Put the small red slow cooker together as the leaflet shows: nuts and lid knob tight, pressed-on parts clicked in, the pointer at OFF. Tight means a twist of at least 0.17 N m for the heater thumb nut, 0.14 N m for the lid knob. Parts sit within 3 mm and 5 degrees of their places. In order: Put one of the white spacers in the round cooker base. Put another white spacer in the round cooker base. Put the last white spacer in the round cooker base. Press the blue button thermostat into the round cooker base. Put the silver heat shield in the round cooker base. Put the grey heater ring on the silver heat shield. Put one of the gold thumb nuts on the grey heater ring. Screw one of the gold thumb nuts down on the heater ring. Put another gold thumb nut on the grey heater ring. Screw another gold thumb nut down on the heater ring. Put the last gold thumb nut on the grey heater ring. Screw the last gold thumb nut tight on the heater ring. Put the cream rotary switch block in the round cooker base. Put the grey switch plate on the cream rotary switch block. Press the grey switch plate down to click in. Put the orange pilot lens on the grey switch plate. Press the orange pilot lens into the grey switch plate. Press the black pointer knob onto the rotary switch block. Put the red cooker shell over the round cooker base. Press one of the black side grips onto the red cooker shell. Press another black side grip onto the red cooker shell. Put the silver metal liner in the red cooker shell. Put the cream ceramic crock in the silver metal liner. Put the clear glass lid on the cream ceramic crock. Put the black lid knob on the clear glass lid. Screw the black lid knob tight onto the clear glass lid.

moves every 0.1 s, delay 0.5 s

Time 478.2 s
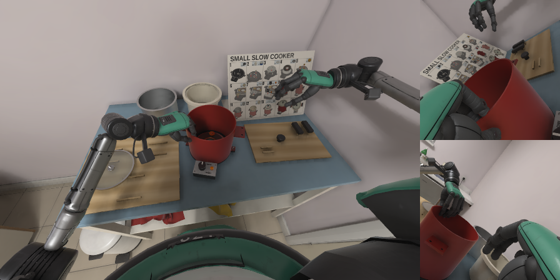C552 R567573355442581504419441507040t515519624i524574625m506575626r490540566l478539559e620546272 L486595326529593521422536449000t516460623i521449625m502450625r488447621l472438609e416597241 E491548

R527530505483525480500 Lt501459475m503511494r500505498
R531528507486529480500
R533525509489531481500
R534521510493531483500
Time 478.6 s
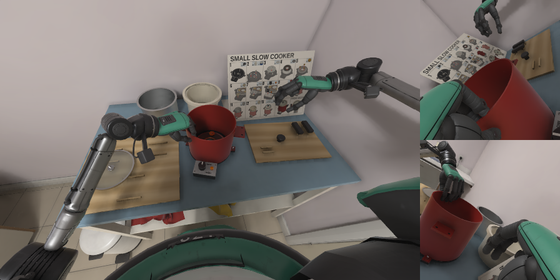C552 R572582355456590497414459529040t515519624i524574625m506575626r490540566l478539559e621544271 L486595326529593521422536449000t516460623i521449625m502450625r488447622l472438609e416597241 E491548

R534516512497530485500
R533511512501529487500
R530506512504526489500
R526502512505522492500
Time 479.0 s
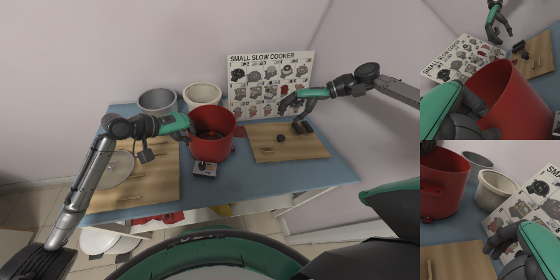C552 R585595357479597486427493568040t515519624i524574625m506575626r490540566l478539559e623541267 L486595326529593521422536449000t516460623i521449625m502451625r487447621l472438609e416597241 E491548

R521499511506518494500
R516498509507515496500
R511497507506511497500
R506498504504506498500 Lt500460475m503512493l498502500
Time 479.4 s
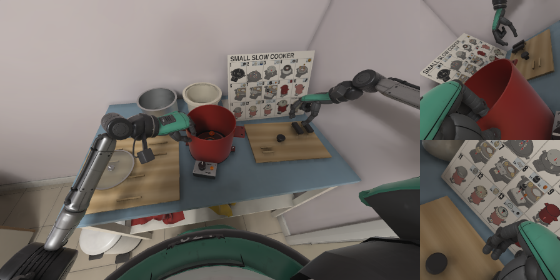C552 R600601362493599489464508593040t515519624i524574625m506575626r490540566l478539559e625538264 L485595326529593521422536449000t516460623i521449625m502451625r487447621l472438609e416597241 E491548

R503499502502503499500
hold
Lm499510494r501505498l499504499
hold
